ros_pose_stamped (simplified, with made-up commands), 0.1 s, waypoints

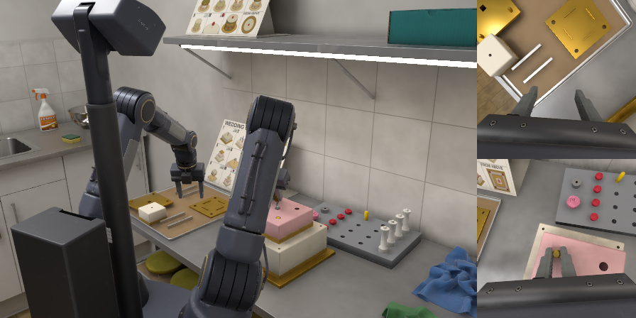R 578 -72 180, 50 0 -86, 0 -100 0, 12. L 545 241 141, 23 11 -97, 43 -90 0, 64. Base. Camera -573 -590 749, 82 47 -33, 48 -87 -3
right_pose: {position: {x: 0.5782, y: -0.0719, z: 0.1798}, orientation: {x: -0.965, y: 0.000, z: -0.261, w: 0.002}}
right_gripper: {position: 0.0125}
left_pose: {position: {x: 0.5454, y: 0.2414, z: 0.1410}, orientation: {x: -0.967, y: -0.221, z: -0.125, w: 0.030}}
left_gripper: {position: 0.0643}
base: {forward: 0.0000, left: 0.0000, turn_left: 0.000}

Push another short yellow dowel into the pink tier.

right_pose: {position: {x: 0.5777, y: -0.0723, z: 0.1778}, orientation: {x: -0.967, y: 0.000, z: -0.256, w: 0.003}}
right_gripper: {position: 0.0304}
left_pose: {position: {x: 0.5455, y: 0.2408, z: 0.1411}, orientation: {x: -0.967, y: -0.221, z: -0.125, w: 0.031}}
base: {forward: 0.0000, left: 0.0002, turn_left: 0.000}
